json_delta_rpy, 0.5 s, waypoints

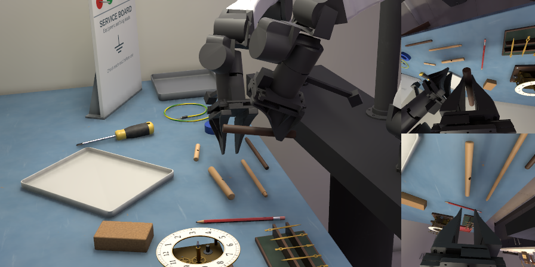R 401 146 97, 9 50 -86, -100 2 -9, 27. L 338 275 174, 35 -32 -88, 24 94 -25, 15. Camera 780 1366 672, -23 -89 -39, -96 27 -4

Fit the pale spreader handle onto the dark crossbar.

{"right": {"position": {"x": -59.3, "y": -10.7, "z": -53.5}, "rotation": {"roll": -10.0, "pitch": 3.8, "yaw": -2.5}}, "left": {"grip": 0.14}}
